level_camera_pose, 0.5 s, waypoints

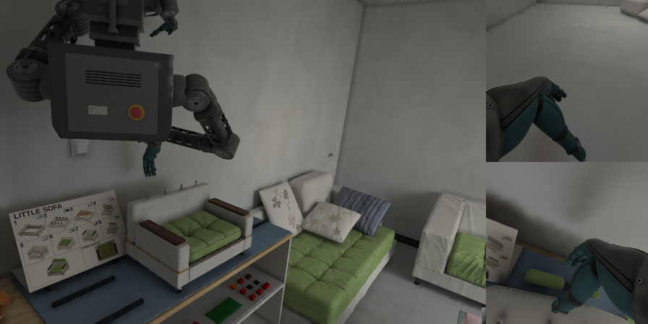R -407 478 1474, 22 94 -25, -55 33 77, 78, tips 15 0 125, 21 93 126, 4 93 125, -12 94 122. L -396 -175 1566, -67 54 51, -44 27 -86, 96, tips 15 12 123, 21 -106 124, 4 -106 125, -13 -107 122. Base. Camera 864, 2 25 97, 100 -9 0
R398619618522594475445533577078t500500500i500500500m500500500r500500500 L401456642433554551456527414096t500500500i500500500m500500500r500500500 B500500500

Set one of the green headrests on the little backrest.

R399619618522594475445533577078 B494508525
